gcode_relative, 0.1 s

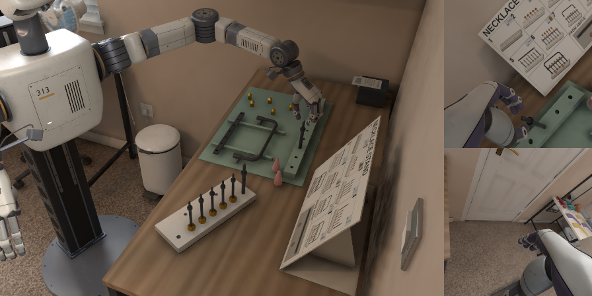R 443 -298 241, 0 0 -100, 91 -41 0, 96, tips 15 -12 123, 21 106 124, 4 106 125, -13 107 122, -28 104 102. L 592 575 155, 0 0 -100, -100 -9 0, 26, tips 15 -26 124, 24 -67 125, 6 -67 125, -10 -40 66, -21 -39 59. Base. Camera 1135 -402 897, -53 57 -62, 73 68 -1

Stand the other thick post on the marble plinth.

T2 G91 G1 X0.5 Y0.3 Z-7.0 A0.0 B0.0 C0.0 S25.9
